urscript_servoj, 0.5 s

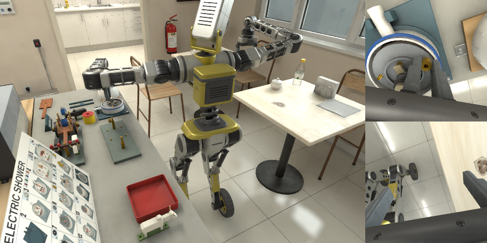R joints 31 104 -9 119 -68 104 -153, 287 -404 241, 0 0 -100, 0 -100 0, 110. L joints 39 90 -44 103 89 -85 77, 352 474 70, 0 0 -100, 90 -44 0, 16. Torso joints 390. Base. Camera -966 478 697, 79 -28 -54, -34 -94 -1
servoj([0.5455, 1.8185, -0.1533, 2.0736, -1.1800, 1.8107, -2.6784]) # right
rq_move(0) # right
servoj([0.6728, 1.5760, -0.7603, 1.7998, 1.5580, -1.4865, 1.3373]) # left
rq_move(219) # left
set_torso([0.390])
set_base([0.000, 0.000, 0.0000])

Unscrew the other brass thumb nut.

servoj([0.6691, 1.5771, -0.7572, 1.8003, 1.5589, -1.4849, 1.5394]) # left
rq_move(255) # left
